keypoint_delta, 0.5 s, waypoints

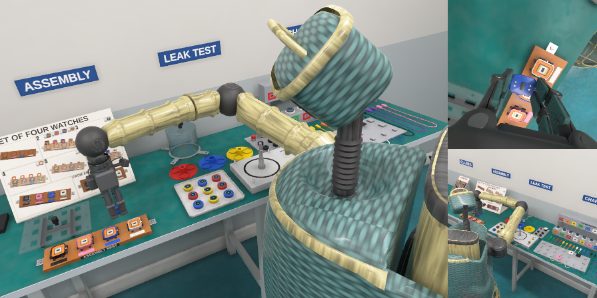R -404 600 773, 1 100 -1, 53 -1 -85, 45. Base. Camera 1459, -5 49 87, 99 11 0

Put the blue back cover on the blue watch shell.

R481532454509500501488501500 B500500499
